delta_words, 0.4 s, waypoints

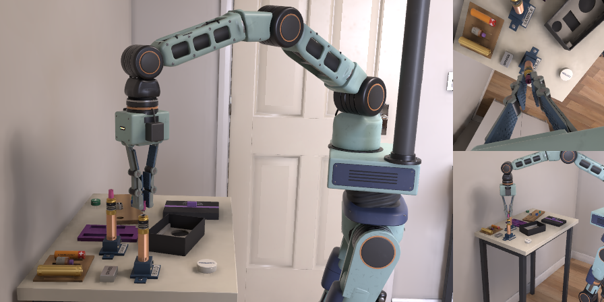R -163 332 1071, 1 100 0, 71 0 70, 11. Base. Camera 498, 1 21 98, 100 -3 0

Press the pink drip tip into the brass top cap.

R right 1 down 24 tipaway 0 close 11 B500500500
